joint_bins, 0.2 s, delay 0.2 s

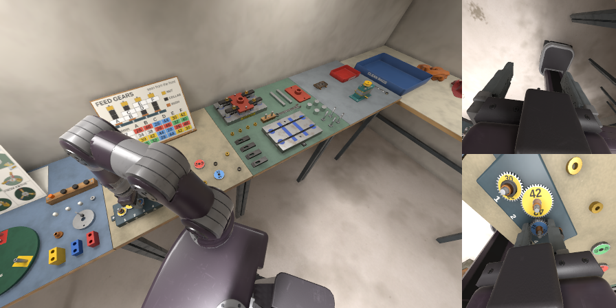R joints 6 34 39 88 0 19 -31, 433 -228 59, 0 0 -100, 43 -91 0, 33. L joints 18 17 5 126 0 32 -18, 357 284 237, 0 0 -100, 0 -100 0, 94. Torso joints 820. Base. Head -72 54. Camera -35 -69 826, 18 -55 -81, -95 -30 0

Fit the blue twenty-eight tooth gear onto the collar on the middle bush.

128 128 128 128 128 128 129 131 128 128 128 128 128 128 128 255 128 128 128 128 128 128
